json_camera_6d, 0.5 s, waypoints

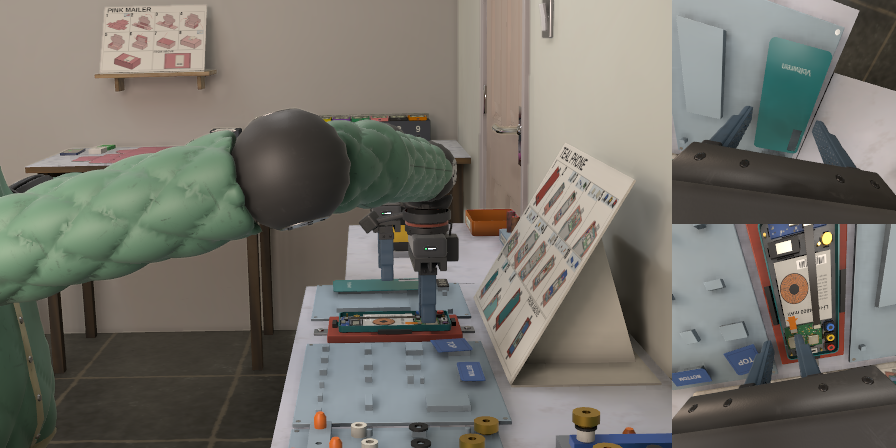R 135 128 1468, 2 98 19, 0 -19 98, 30. L 87 76 1741, 2 98 19, -1 -19 98, 84. Camera 1269, -3 -98 -19
{"right": {"position": [0.135, 0.128, 1.468], "rotation": [-1.000, 0.023, 0.001, -0.003, -0.189, 0.982], "gripper": 0.030}, "left": {"position": [0.087, 0.076, 1.741], "rotation": [-1.000, 0.025, -0.003, -0.008, -0.187, 0.982], "gripper": 0.084}}

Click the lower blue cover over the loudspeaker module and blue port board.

{"right": {"position": [0.158, 0.137, 1.364], "rotation": [-1.000, 0.022, 0.021, 0.016, -0.187, 0.982], "gripper": 0.078}, "left": {"position": [0.086, 0.075, 1.740], "rotation": [-1.000, 0.027, -0.003, -0.008, -0.188, 0.982], "gripper": 0.084}}
